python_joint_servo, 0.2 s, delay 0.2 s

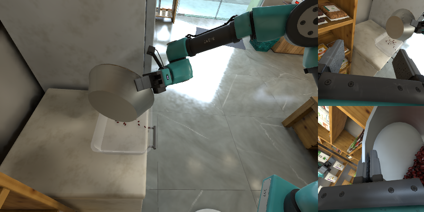R joints 4 43 85 90 67 87, 709 -92 300, 36 93 8, 73 -23 -65, 3. L joints 31 -10 137 105 46 38, 411 327 383, 93 -32 -16, -31 -95 8, 94. Camera 473 215 656, 29 -59 -76, -84 -54 10
right.servo_j([0.062, 0.750, 1.486, 1.572, 1.170, 1.523])
right.gripper.move(0.003)
left.servo_j([0.539, -0.174, 2.384, 1.839, 0.800, 0.672])
left.gripper.move(0.094)

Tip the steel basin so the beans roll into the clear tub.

right.servo_j([0.084, 0.761, 1.499, 1.654, 1.226, 1.523])
right.gripper.move(0.000)
